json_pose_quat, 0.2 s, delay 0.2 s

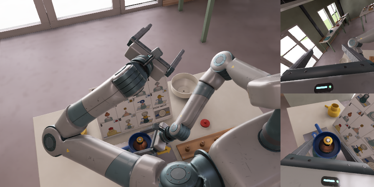R 500 161 922, 46 53 -71, 76 -65 0, 113. L 506 54 1521, 61 -77 -21, -76 -49 -41, 128. Camera -117 435 2130, 58 -26 -77, -43 -90 -2
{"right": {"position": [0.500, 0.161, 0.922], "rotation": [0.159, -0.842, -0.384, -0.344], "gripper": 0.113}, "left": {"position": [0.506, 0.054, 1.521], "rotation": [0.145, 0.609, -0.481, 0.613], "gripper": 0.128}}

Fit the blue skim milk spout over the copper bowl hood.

{"right": {"position": [0.500, 0.160, 0.921], "rotation": [0.158, -0.844, -0.385, -0.340], "gripper": 0.128}, "left": {"rotation": [0.145, 0.609, -0.481, 0.614]}}
